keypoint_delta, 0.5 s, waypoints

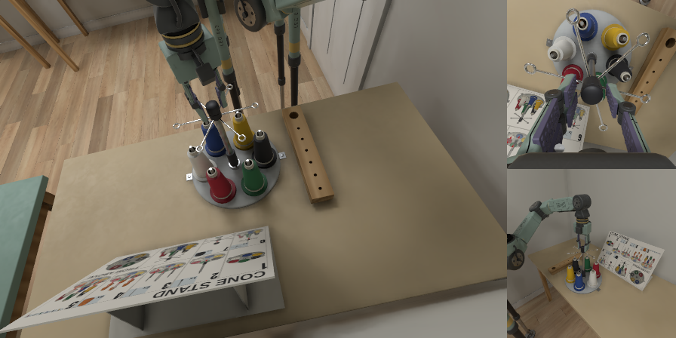R -141 374 376, 0 100 0, 88 0 47, 39. Base. Camera 646, -11 87 49, 99 13 0

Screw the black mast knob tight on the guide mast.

R500499500537501488462501511 B500500500
